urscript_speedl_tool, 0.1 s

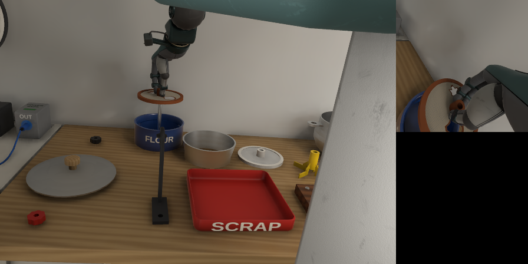R -81 230 865, 0 100 1, -40 -1 92, 13, tips 15 31 124, 24 59 125, 6 59 125. Camera 384, 3 37 93, 100 -9 0

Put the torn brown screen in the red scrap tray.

speedl(in_tool([0.000, 0.000, 0.000, 0.00, 0.00, 0.00]), a=5)
rq_move(255)
set_thumb([0.000, 0.000, 0.000])
set_index([0.000, 0.000, 0.000])
set_middle([0.000, 0.000, 0.000])
